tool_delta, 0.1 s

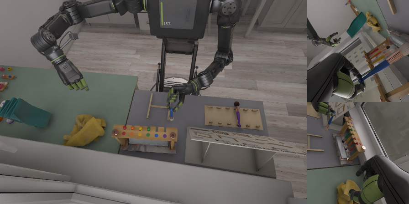R -364 579 426, 0 100 -1, 64 -1 -77, 22, tips 15 21 124, 15 72 125, 7 44 74, -10 40 66, -21 39 60. L 28 664 336, -36 2 -93, 93 1 -36, 4, tips 15 -32 124, 16 -57 126, 7 -45 63, -10 -42 56, -22 -42 51. Base. Camera 871, -7 87 49, 100 8 0

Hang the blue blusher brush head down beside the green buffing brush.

R500500500500500500499t500500500i500501500m500500500r500500500l500500500 L498466530506498501496t501490497i502510497m500500500r500500500l500500500 B500500500
